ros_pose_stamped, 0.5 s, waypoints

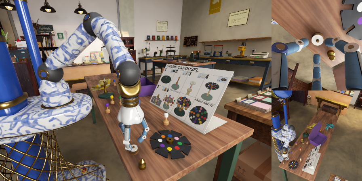R 410 -346 871, 0 0 -100, 53 -85 0, 41, tips 0 -29 146, 25 14 146, -25 14 147. Base. Camera 350 -720 1191, 20 93 -32, 98 -22 -4
pose: {position: {x: 0.4095, y: -0.3459, z: 0.8711}, orientation: {x: -0.961, y: -0.277, z: -0.001, w: 0.000}}
gripper: {position: 0.0414}
thumb: {thumb_x: 0.0000, thumb_y: -0.0289, thumb_z: 0.1460}
index: {index_x: 0.0247, index_y: 0.0140, index_z: 0.1461}
middle: {middle_x: -0.0248, middle_y: 0.0144, middle_z: 0.1466}
base: {forward: 0.0000, left: 0.0000, turn_left: 0.000}

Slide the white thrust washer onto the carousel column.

pose: {position: {x: 0.4119, y: -0.3444, z: 0.8451}, orientation: {x: -0.960, y: -0.281, z: -0.002, w: -0.001}}
gripper: {position: 0.0336}
thumb: {thumb_x: 0.0000, thumb_y: -0.0253, thumb_z: 0.1455}
index: {index_x: 0.0197, index_y: 0.0115, index_z: 0.1451}
middle: {middle_x: -0.0192, middle_y: 0.0108, middle_z: 0.1446}
base: {forward: 0.0003, left: -0.0002, turn_left: 0.000}
